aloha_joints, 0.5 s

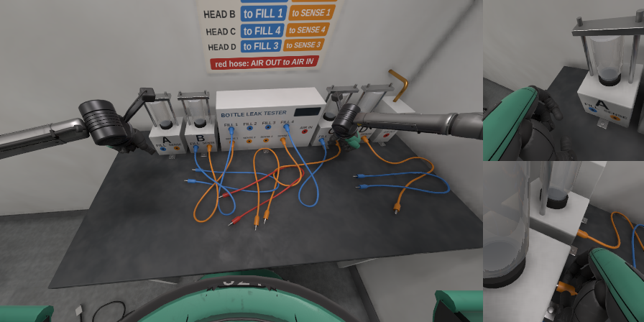R joints 97 49 -121 84 -124 68 -38, 584 -375 873, 32 12 -94, 9 -99 -9, 0, tips 14 36 104, 18 57 108, 7 45 62, -10 43 56, -22 42 51. L joints 86 74 -92 128 42 -84 119, 462 293 978, 21 -16 -96, -58 -82 1, 14, tips 17 -27 107, 17 -67 108, 6 -44 74, -10 -40 66, -21 -39 59. Torso joints 301. Base. Head 0 47. Camera 108 0 1351, 63 0 -78, 0 -100 0
[1.495, 1.300, -1.614, 2.242, 0.735, -1.473, 2.074, 0.14, 0.017, -0.027, 0.107, 0.017, -0.067, 0.108, 0.006, -0.044, 0.074, -0.010, -0.040, 0.066, -0.021, -0.039, 0.059, 1.689, 0.859, -2.119, 1.463, -2.163, 1.183, -0.658, 0.00, 0.014, 0.036, 0.104, 0.018, 0.057, 0.108, 0.007, 0.045, 0.062, -0.010, 0.043, 0.056, -0.022, 0.042, 0.051, 0.301, 0.000, 0.000, 0.000, 0.001, 0.821]

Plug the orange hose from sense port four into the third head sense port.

[1.494, 1.298, -1.614, 2.238, 0.736, -1.472, 2.073, 0.14, 0.017, -0.026, 0.106, 0.017, -0.067, 0.107, 0.006, -0.044, 0.074, -0.010, -0.040, 0.066, -0.021, -0.039, 0.059, 1.682, 0.841, -2.112, 1.444, -2.154, 1.183, -0.663, 0.00, 0.020, 0.058, 0.091, 0.023, 0.036, 0.093, 0.007, 0.046, 0.062, -0.010, 0.043, 0.056, -0.021, 0.042, 0.051, 0.301, 0.000, 0.000, -0.001, 0.001, 0.820]
